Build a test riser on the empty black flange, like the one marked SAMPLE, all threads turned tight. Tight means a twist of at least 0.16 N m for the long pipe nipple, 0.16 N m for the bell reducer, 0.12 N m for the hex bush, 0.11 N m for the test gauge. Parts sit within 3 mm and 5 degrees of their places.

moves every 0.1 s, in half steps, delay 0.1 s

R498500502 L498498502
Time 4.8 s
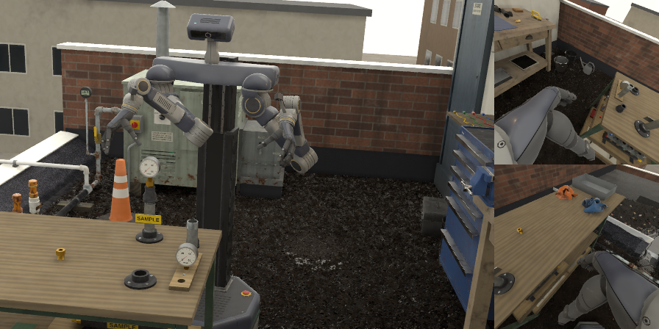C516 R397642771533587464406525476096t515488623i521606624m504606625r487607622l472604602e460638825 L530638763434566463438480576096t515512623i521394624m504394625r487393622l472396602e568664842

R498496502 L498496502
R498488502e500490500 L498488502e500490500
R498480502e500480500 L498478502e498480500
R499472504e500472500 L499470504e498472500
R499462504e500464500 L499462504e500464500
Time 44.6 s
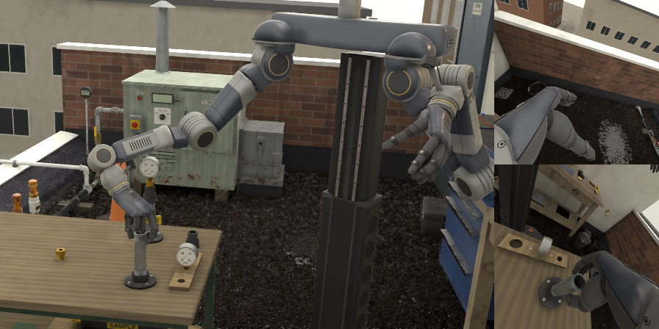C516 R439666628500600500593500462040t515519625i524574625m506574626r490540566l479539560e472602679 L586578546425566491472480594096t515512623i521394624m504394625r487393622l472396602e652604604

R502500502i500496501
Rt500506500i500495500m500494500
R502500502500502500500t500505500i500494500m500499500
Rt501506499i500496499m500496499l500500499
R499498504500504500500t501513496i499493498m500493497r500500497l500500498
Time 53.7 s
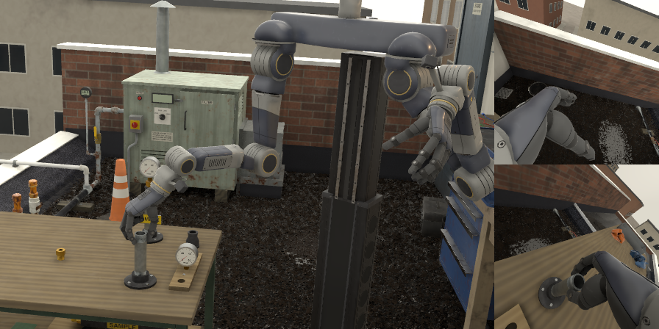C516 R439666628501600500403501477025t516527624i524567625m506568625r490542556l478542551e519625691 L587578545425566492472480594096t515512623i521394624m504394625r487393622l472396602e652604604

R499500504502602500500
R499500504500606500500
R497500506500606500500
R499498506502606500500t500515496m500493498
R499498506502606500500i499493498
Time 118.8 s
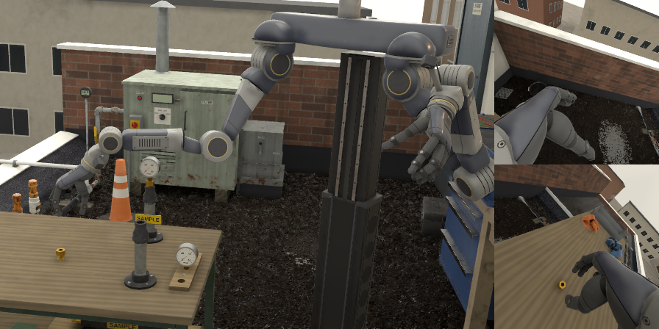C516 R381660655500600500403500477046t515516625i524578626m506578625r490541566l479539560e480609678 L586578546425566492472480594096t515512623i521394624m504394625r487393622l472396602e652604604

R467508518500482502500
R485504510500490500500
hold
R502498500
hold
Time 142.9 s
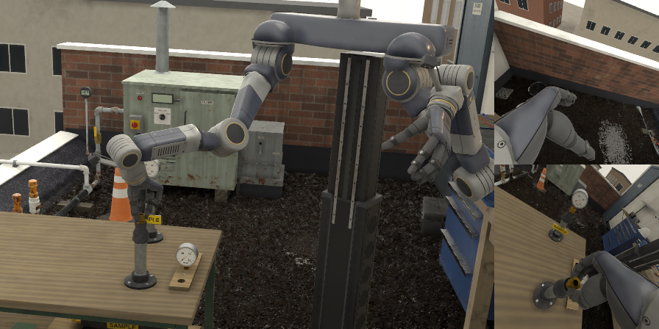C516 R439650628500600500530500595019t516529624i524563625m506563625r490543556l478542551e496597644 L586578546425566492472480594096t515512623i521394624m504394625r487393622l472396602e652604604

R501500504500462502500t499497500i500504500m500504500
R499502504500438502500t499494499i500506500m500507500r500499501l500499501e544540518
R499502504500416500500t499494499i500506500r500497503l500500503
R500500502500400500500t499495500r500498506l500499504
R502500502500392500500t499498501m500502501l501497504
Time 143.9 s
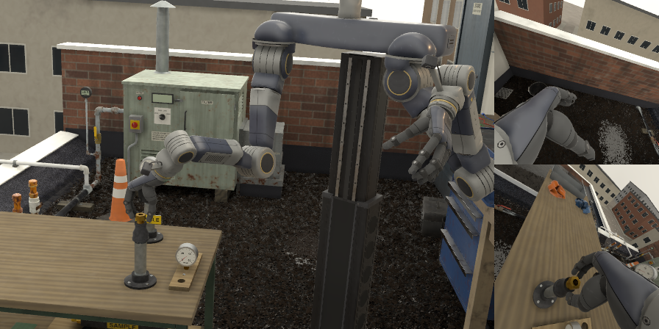C516 R439650628500600500405500531035t515522624i524572625m506572625r490540564l479539559e517622677 L587578546425566492472480594096t515512623i521394624m504394625r487393622l472396602e652603604

R499500504500396500500r500500502
R499500504498398500500
R498500504498398500500e490504535
R498500504498398500500e469500524
R497500506500398500500
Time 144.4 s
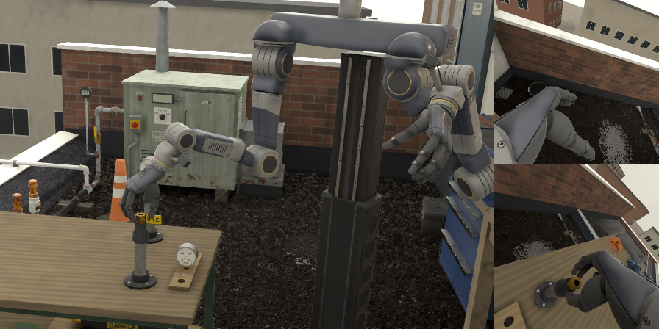C516 R440650628500600501422500438035t515522624i524572625m506572625r490540566l479539560e517624688 L587578546425566492472480594096t515512623i521394624m504394625r487393622l472396602e652603604

R498500504500398500500
R498500504498396500500
R498498504498394500500
R498498502500392500500
R499498504500392500500
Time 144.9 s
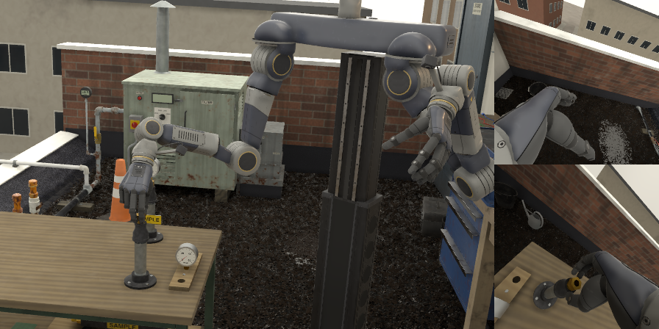C516 R439650628499600500509500400035t515522624i524572625m506572625r490540566l479539560e498619682 L586578545425566492472480594096t515512623i521394624m504394625r487393622l472396602e652603604

R499498504500392500500
R499498504500392500500
R502498502500392500500
R502498502502392500500
R502498502502398500500
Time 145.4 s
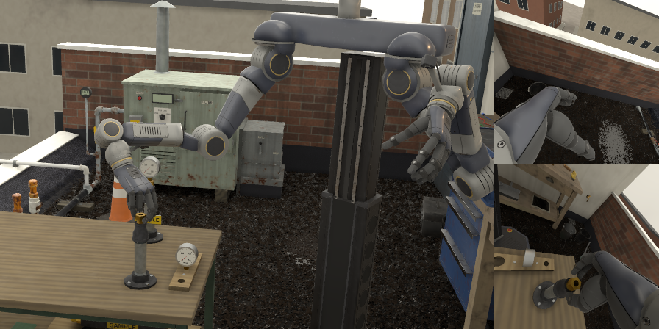C516 R439650628500600500590500456035t515522624i524572625m506572625r490540566l479539560e476603674 L586578546425566492472480594096t515512623i521394624m504394625r487393622l472396602e652603604

R502498502500406500500
R502500502498416500500e467446474
R502500502500432500500e472456484
R499500504500454500500
R502498502500478500500
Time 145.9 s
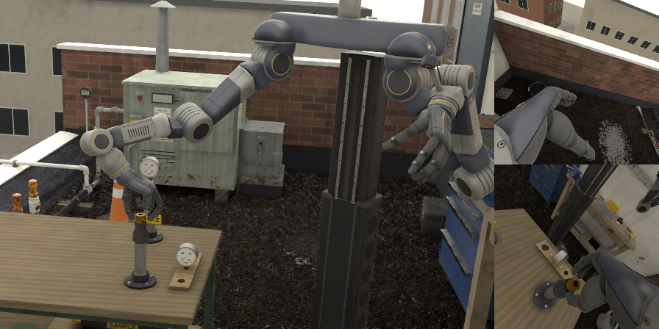C516 R439650628500600501595500532035t515522624i524572625m506572625r490540566l479539560e468591667 L586578546425566492472480594096t515512623i521394624m504394625r487393622l472396602e652604604

R502498502e494490499
Re494492501
hold
hold
Rt500506500i500495501m500493500
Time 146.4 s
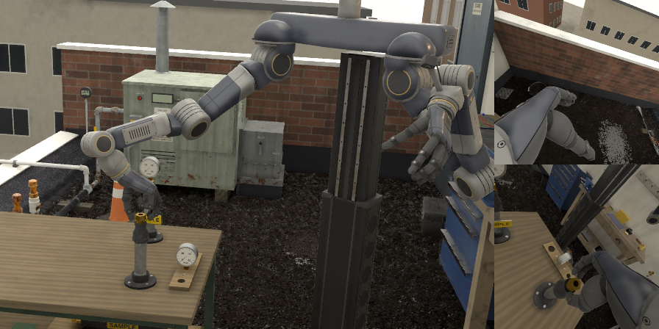C516 R439650628500600500593500537035t515522624i524572625m506572625r490540566l479539560e467590667 L586578546425566492472480594096t515512623i521394624m504394625r487393622l472396602e652603604

Rt500503500i500497501m500497500
Rt501511498i499496499m500495498r500500499l500500499
R502498502498504500500t500502500i500496500m500496500r500501500l501500500
R502498502498518500500t500500501i500495500m500495500r500500501
R503500504500534500500t499497501r500500501l500500501
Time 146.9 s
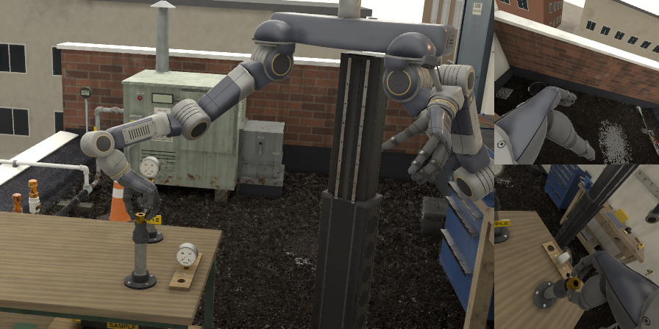C516 R439650628500600500595500532023t515527624i524565626m506565625r490540566l479539559e467591668 L586578545425566492472480594096t515512623i521394624m504394625r487393622l472396602e652603604

R504500502500562500500t500506499i499497499m500497499
R502500502500590500500t502521493i498491497m499491496r500500497l500500498
R500498502500602500500t503532488i498486495m499486494
R500498502498602500500t503528489r500500497l501500497
R502498502498602500500t502527490i498486495m500485494r500500497l501501497
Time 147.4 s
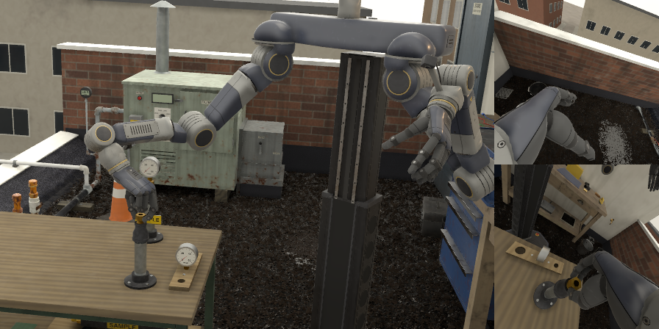C516 R439650628500600500589500454017t516531624i524562625m506563625r490540563l479539558e474604680 L586578546425566492472480594096t515512623i521394624m504394625r487393622l472396602e652603604

R502498502500604500500t502526490r500500497
R502498500500604500500r500500497l500500498
R502498502500602500500t502524491i498488496m499486494r500500497l500500498
R502498502500602500500t502522492i498490496m499488494l500500498
R502498502500602500500t501520493i498491497m499489495r500501497l500501498
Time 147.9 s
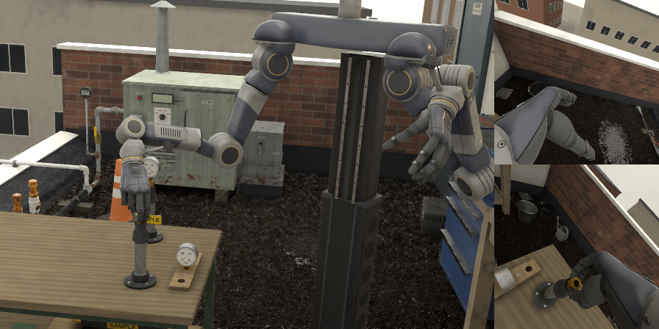C516 R439650628500600500512500401017t515531624i524561625m507563625r490540559l479540554e497620688 L586578545425566492472480594096t515512623i521394624m504394625r487393622l472396602e652603604

R502498502500602500500t501518494i498492497l500501498
R502498502500602500500t501517495
R500498502500600500500r499501499l500501499
R502498502500598500500l500501499
R502498502500598500500
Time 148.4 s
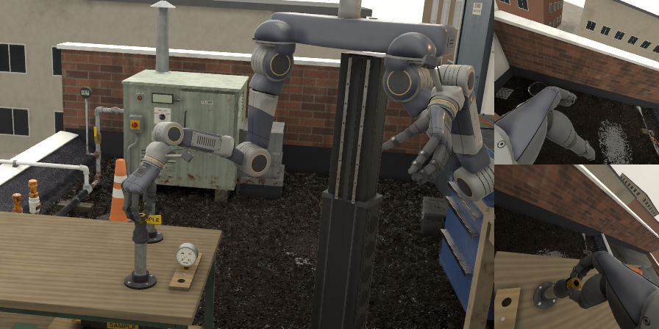C516 R439650628500600500426500433017t515531624i524562625m506563625r490541557l478541552e515625692 L587578545425566492472480594096t515512623i521394624m504394625r487393622l472396602e652603604

R501498504500598500500r500502499
R501498504500600500500
R502498502500602498500
R502498502502604498500
R501498504502604500500
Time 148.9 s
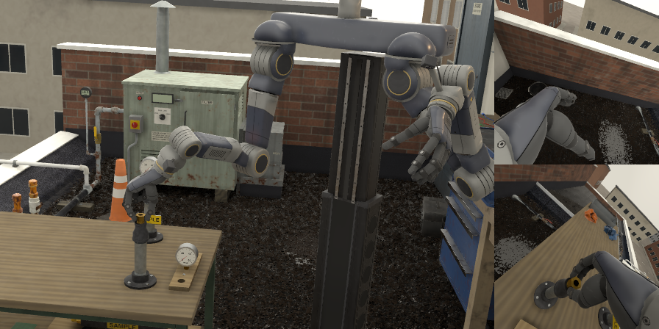C516 R439650628500600499402500522017t516531624i524562625m506563625r490543556l478542551e509623684 L586578545425566492472480594096t515512623i521394624m504394625r487393622l472396602e652603604

R501498504500604500500
R501498504500602500500
R501498504500602498500
R501498504500602498500
R499496506500594500500e482444415
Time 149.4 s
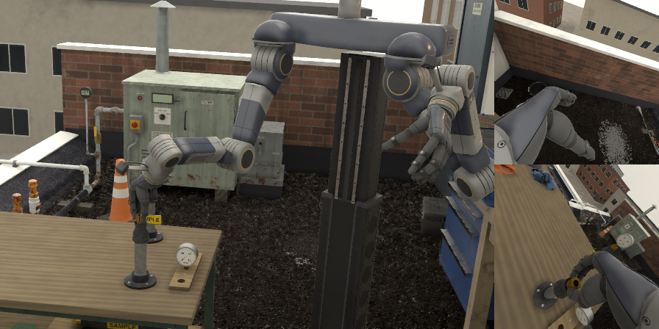C516 R439650628500600500463500593017t516530624i524562625m506563625r490543556l478542551e498612662 L586578545425566492472480594096t515512623i521394624m504394625r487393622l472396602e652604604

R501496506500580500500e501442415
R503498504500570500500e497440425
R504498502500562500500e485442444
R504498502500552500500e479450461
R501498504500532500500t499518494i498493498m499490496
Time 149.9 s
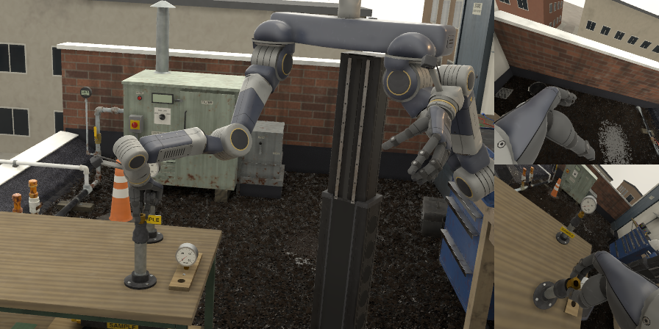C516 R439650628500600500526500596017t516530624i524561624m506562625r490543556l478542551e496598645 L586578546425566492472480594096t515512623i521394624m504394625r487393622l472396602e652604604

hold
hold
R504498502
Rt499514496i499494498m500492497
Rt499505499i500497500m500497499
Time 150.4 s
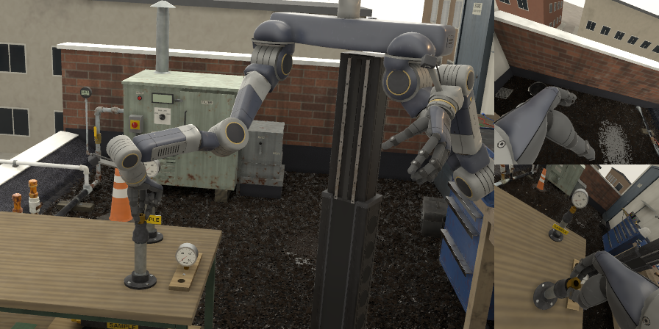C516 R439650628500600501531499595017t516530624i524562625m506563625r490543556l478542551e495596644 L586578546425566492472480594096t515512623i521394624m504394625r487393622l472396602e652604604

R503498504498498500500t500499500i500501500m500501500
R503498504498492500500t500498500i500502500m500502500
R502498502498486500500t499497500i499503500m500503500
R500500502500466500500t499497500i500504500m500504500
R499500504500440500500t499494500i499507500m500507500r500500503l500500502
R499500504500418500500i500507500r500499504l500499503
